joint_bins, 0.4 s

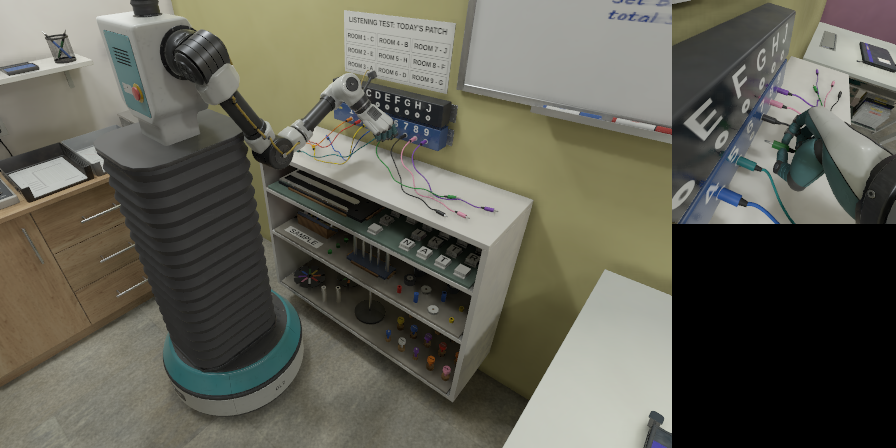R joints 24 3 91 -30 -91 92, 542 -341 961, 42 8 -90, 0 -100 -9, 1, tips 18 35 106, 19 55 108, 7 46 62, -10 43 56, -22 42 50. Torso joints 413. Base. Camera -526 -1111 1549, 59 56 -58, 67 -74 -3

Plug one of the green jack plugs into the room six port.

129 128 124 128 130 129 0 128 128 128 128 128 128 128 128 128 128 128 128 128 128 128 128 128 128 128
